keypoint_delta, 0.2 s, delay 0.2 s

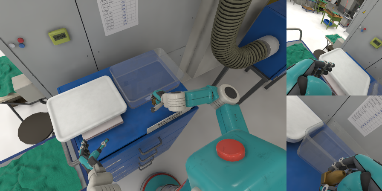R 65 599 330, -16 99 0, -37 -6 93, 20, tips 10 16 82, 14 45 83, 2 45 83, -8 39 81, -18 40 72. L -126 470 124, 14 29 95, 93 -37 -3, 63, tips 10 8 81, 14 -69 82, 3 -70 83, -8 -70 80, -19 -69 68. Camera 707, 3 86 52, 100 -3 0

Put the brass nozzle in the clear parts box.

R495480546495499512506501485t501516495i500490497m500493498 L500500500500500500500500500
